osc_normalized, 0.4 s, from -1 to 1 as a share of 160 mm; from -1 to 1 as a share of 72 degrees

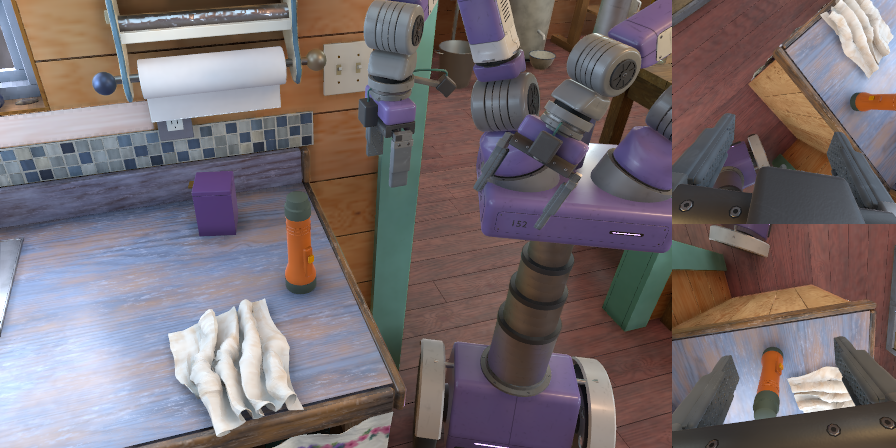R 318 -390 1196, 0 0 -100, 89 45 0, 94. L 399 -194 1194, 25 -40 -88, -45 -85 27, 94. Camera 1142 -346 1676, -79 -12 -59, -16 99 0

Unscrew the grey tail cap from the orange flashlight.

[0.012, -0.255, -0.021, -0.002, 0.001, -0.427, -1.00, -0.100, -0.419, -0.203, -0.141, -0.128, -0.163, -1.00]
